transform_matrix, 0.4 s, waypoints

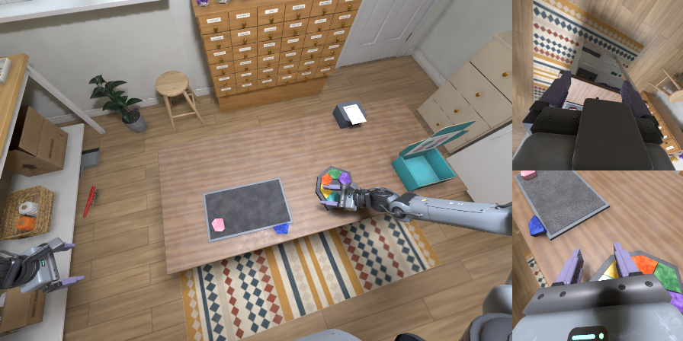R 393 -353 945, 44 65 -62, 87 -48 11, 57. L 338 525 1094, 10 -5 -99, 95 31 8, 94. Head -13 66. Camera 218 -14 1757, 40 -9 -91, -23 -97 0
right matrix: 0.228 0.870 0.438 0.393 0.587 -0.481 0.651 -0.353 0.777 0.109 -0.620 0.945; gripper: 0.057
left matrix: -0.300 0.949 0.096 0.338 0.951 0.306 -0.052 0.525 -0.078 0.076 -0.994 1.094; gripper: 0.094
head: -0.235 1.151

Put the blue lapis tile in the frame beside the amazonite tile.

right matrix: -0.007 0.950 0.311 0.335 0.649 -0.232 0.725 -0.216 0.761 0.207 -0.615 0.944
left matrix: -0.301 0.949 0.096 0.338 0.950 0.307 -0.051 0.525 -0.078 0.076 -0.994 1.094
